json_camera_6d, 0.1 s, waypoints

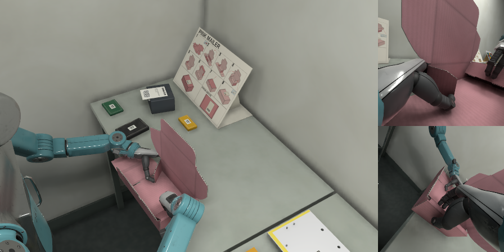R -56 289 1160, 6 64 77, -51 -64 57, 38, tips 15 25 124, 21 77 126, 4 78 125. L -102 187 1325, 43 88 -19, -90 44 1, 57, tips 22 -12 120, 21 -84 125, 4 -84 125. Base. Camera 1037, 0 -75 -66
{"right": {"position": [-0.056, 0.289, 1.160], "rotation": [-0.856, 0.428, -0.289, -0.513, -0.640, 0.572], "gripper": 0.038, "thumb": [0.015, 0.025, 0.124], "index": [0.021, 0.077, 0.126], "middle": [0.004, 0.078, 0.125]}, "left": {"position": [-0.102, 0.187, 1.325], "rotation": [-0.090, -0.167, -0.982, -0.900, 0.435, 0.009], "gripper": 0.057, "thumb": [0.022, -0.012, 0.120], "index": [0.021, -0.084, 0.125], "middle": [0.004, -0.084, 0.125]}, "base": [0.000, 0.000, 0.000]}

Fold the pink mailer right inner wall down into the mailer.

{"right": {"position": [-0.056, 0.293, 1.160], "rotation": [-0.847, 0.436, -0.303, -0.528, -0.624, 0.576], "gripper": 0.024, "thumb": [0.016, 0.026, 0.123], "index": [0.021, 0.072, 0.125], "middle": [0.004, 0.073, 0.125]}, "left": {"position": [-0.102, 0.200, 1.335], "rotation": [-0.106, -0.115, -0.988, -0.894, 0.445, 0.044], "gripper": 0.065, "thumb": [-0.010, -0.003, 0.116], "index": [0.021, -0.083, 0.126], "middle": [0.004, -0.084, 0.125]}, "base": [0.001, 0.000, 0.000]}
